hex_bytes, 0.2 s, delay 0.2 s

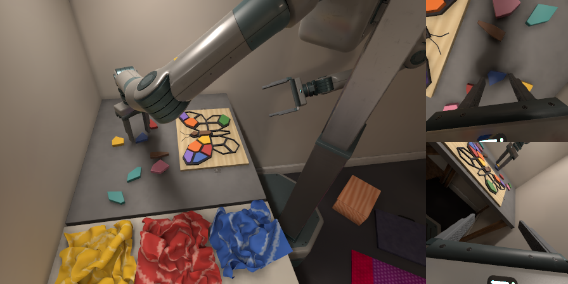R 299 634 959, -91 41 3, -27 -66 71, 128. L -274 670 730, 0 100 0, -67 0 -74, 69. Base. Camera 691, 3 69 72, 100 -5 0

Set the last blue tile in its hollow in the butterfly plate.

800800800800800800000805805825800800800765800800800
